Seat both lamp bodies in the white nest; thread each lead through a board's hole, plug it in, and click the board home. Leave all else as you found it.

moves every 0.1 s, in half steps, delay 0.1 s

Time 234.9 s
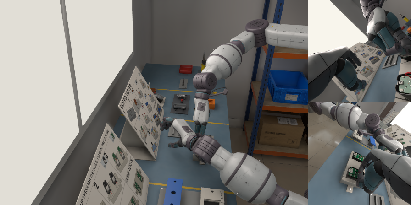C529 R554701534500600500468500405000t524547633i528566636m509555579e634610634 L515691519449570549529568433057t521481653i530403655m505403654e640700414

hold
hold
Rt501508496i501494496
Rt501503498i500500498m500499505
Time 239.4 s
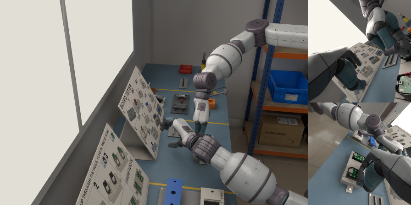C529 R554701533500600499468499405000t524551633i528564635m509555579e634611634 L515691519449570549529568433057t521481653i530403655m505403654e640700414

R500520500
hold
R500520500
R500522500
hold
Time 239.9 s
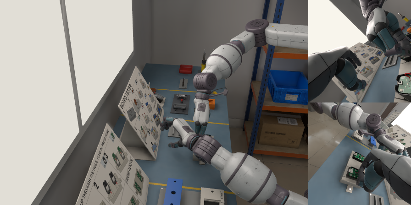C529 R554701533500600500468500405000t524550632i528564634m509556579e634611634 L515691519449570549529568433057t521481653i530403655m505403654e640700414

hold
R502516500
R502510500
R500506500
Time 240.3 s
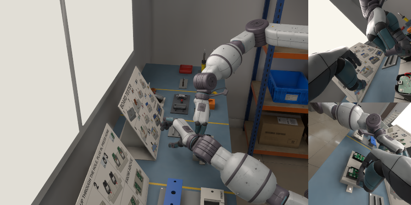C529 R554701533500600500468500405000t524550633i528564634m509556579e634611634 L515691519449570549529568433057t521481653i530403655m505403654e640700414

R500502500
R500498500e498494498
R500496500e498490500
hold
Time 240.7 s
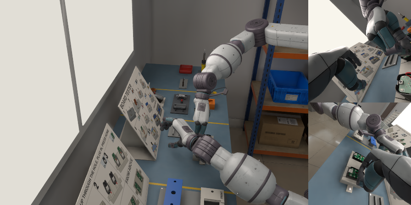C529 R554701533500600500468500405000t524551633i528564635m509556579e633609634 L515691519449570549529568433057t521481653i530403655m505403654e639700414

Rt502517491i503484490
Rt502513493i503487493m500500499
Rt501509495i501491495
Rt501509496i502491495
hold
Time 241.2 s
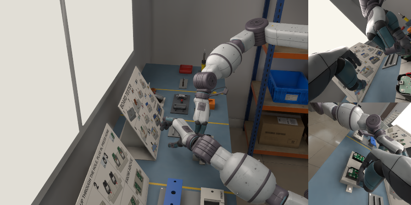C529 R554700534500600500468500405000t524550634i528565636m509556578e633609634 L515691519449570549529568433057t521481653i530403655m505403654e639700414

Rt501505497i501496497m500499503
Rt500497499i499505499m500499507
Rt500490501i498512500m500497510
Rt500489500i498512500m500499510
Rm500501508
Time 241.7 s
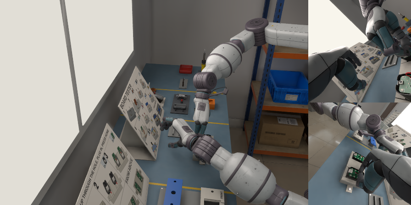C529 R554700533500600500468500405001t524542634i527575635m509553588e633609634 L515691519449570549529568433057t521481653i530403655m505403654e639700414

hold
Rt500499500
hold
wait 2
R500496500
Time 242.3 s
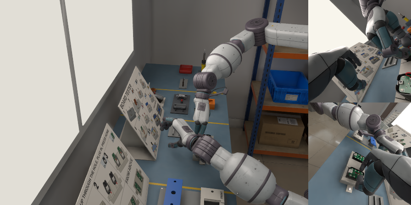C529 R554700533500600500468500405007t524539633i526578635m509555593e633609634 L515691519449570549529568433057t521481653i530403655m505403654e639700414

R500492500
R500486500
R502484500
R500480500
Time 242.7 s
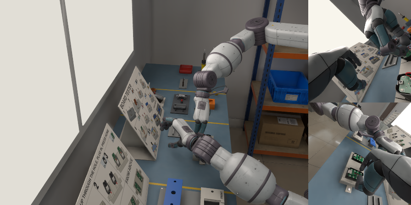C529 R554698533500600500468500405007t524539633i526578635m509555593e634608634 L515691519449570549529568433057t521481653i530403655m505403654e639700414

R500480500
R500480500
R500484500
R500490500
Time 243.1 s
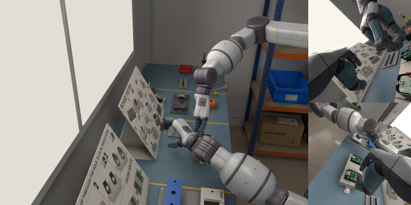C529 R554694533500600500468500405007t524539633i526578635m509555593e634607635 L515691519449570549529568433057t521481653i530403655m505403654e639700414

hold
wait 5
R508488509t500497500i500503500 L502488489t500503500i500498500m500497500
R517476519t500493500i499506500e519484517 L507474479
R527464528t500490502i499509500e531476527 L509460468t500502500
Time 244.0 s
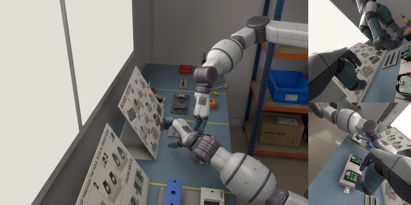C529 R555692535500600500468500405010t524537633i526580635m509555593e636605637 L515690517449570549529568433060t521482653i530402655m505402654e640700412

R533460531t500490501i498510500e538476532 L512452464
R534458535t500490501i499509501e542476536 L511450458
R534454535t500494500i499506501 L511448458
R534456535 L510450460
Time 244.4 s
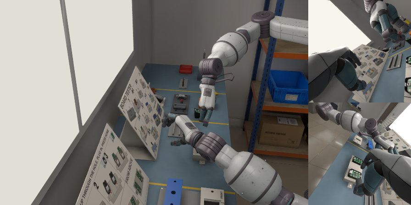C529 R562683541499600500468500405028t524524635i524592636m509555593e645600644 L517680510448570549529568433062t521483653i530401655m505400654e640698406

R532456533 L510450462
R529462530 L509456466
R522470523 L508466472
R512484512 L504484485
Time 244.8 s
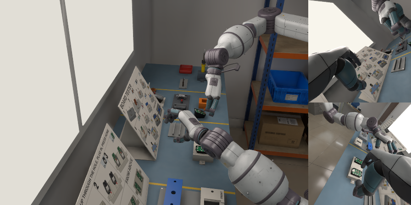C529 R568675548499600500468500405031t524523635i524593636m509555593e653597649 L519670502448570549529568433062t521483653i530401655m505400654e639695400

hold
R498502500
hold
hold
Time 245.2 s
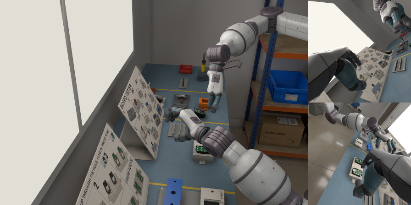C529 R569674549500600500468500405031t524523635i524593636m509555593e654597650 L520669501449570549529568433062t521483653i530401655m505400654e639695399

hold
hold
R500500500
L500500500
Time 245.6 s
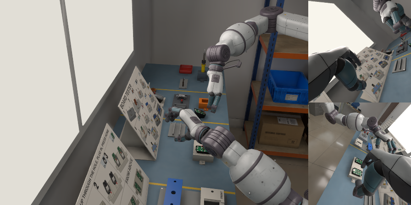C529 R569674549500600500468500405031t524523635i524593636m509555593e654597650 L520669501449570549529568433062t521483653i530401655m505400654e639695399

hold
hold
hold
hold
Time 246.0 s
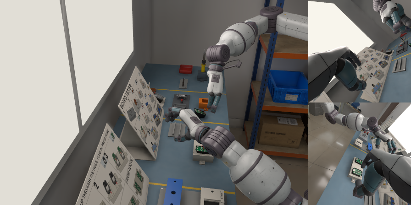C529 R569673549500600500468500405031t524523635i524593636m509555593e654597650 L520669501449570549529568433062t521483653i530401655m505400654e639695399

hold
hold
hold
hold
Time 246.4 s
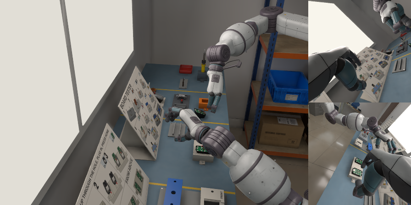C529 R569673549500600500468500405031t524523635i524593636m509555593e654597650 L520669501449570549529568433062t521483653i530401655m505400654e639695399

done
